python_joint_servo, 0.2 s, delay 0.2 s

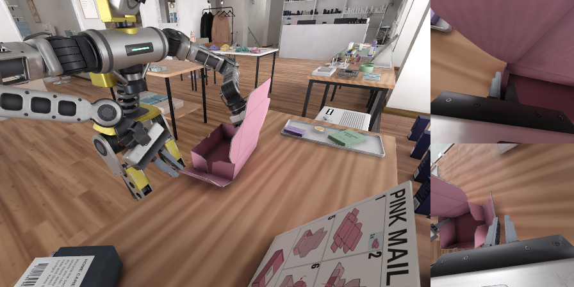R joints 101 75 -123 129 -126 37 -106, 420 -225 903, 52 33 -79, 3 -93 -37, 12. L joints 56 43 -78 109 -145 76 -109, 484 164 824, 49 2 -87, 3 -100 0, 8. Torso joints 406. Base. Camera 726 -516 1231, -45 72 -52, 86 51 -3
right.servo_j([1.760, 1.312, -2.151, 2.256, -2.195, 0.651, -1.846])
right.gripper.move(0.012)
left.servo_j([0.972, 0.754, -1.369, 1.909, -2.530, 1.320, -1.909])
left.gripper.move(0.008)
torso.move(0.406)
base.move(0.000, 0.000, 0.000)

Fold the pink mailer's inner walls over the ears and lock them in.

right.servo_j([1.462, 1.312, -2.120, 2.237, -2.658, 0.494, -1.515])
left.servo_j([0.976, 0.755, -1.367, 1.914, -2.526, 1.324, -1.909])
left.gripper.move(0.005)
torso.move(0.404)
